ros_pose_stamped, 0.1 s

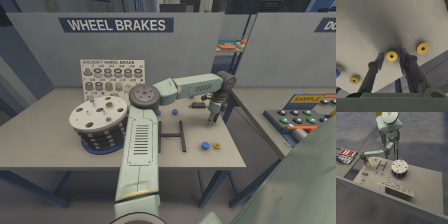R 492 -527 30, 1 0 -100, 28 -96 1, 40. Base. Head -34 40. Camera 226 -48 508, 63 -43 -64, -56 -83 0
pose: {position: {x: 0.4925, y: -0.5269, z: 0.0302}, orientation: {x: 0.990, y: 0.139, z: 0.003, w: 0.002}}
gripper: {position: 0.0402}
base: {forward: 0.0000, left: 0.0000, turn_left: 0.000}
head: {pan: -0.599, tilt: 0.699}

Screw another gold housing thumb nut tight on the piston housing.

pose: {position: {x: 0.4919, y: -0.5277, z: 0.0222}, orientation: {x: 0.990, y: 0.139, z: 0.003, w: 0.003}}
base: {forward: 0.0001, left: 0.0002, turn_left: 0.000}
head: {pan: -0.598, tilt: 0.699}
